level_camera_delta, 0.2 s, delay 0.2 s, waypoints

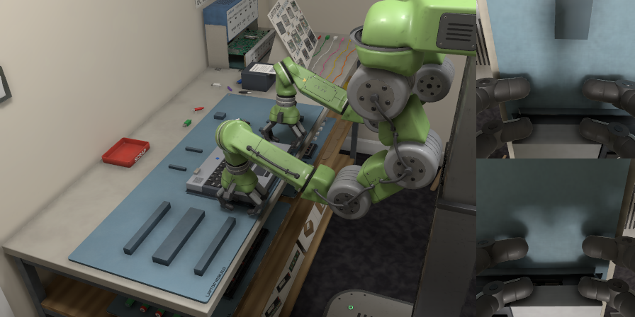R 93 861 1349, -7 99 -12, 91 2 -41, 40, tips 18 -28 131, 18 28 131, -18 26 129, -18 -27 130. L -39 858 1041, 3 99 12, -92 -2 40, 38, tips 18 27 131, 18 -27 130, -18 -27 130, -18 28 131. Base. Camera 1726, -3 55 83, 100 6 0

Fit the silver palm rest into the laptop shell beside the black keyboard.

R499504494501499498492t500505500i500495500m500496502r500505501 L503505506498500498499t500501501i500500500m500496504r500502503
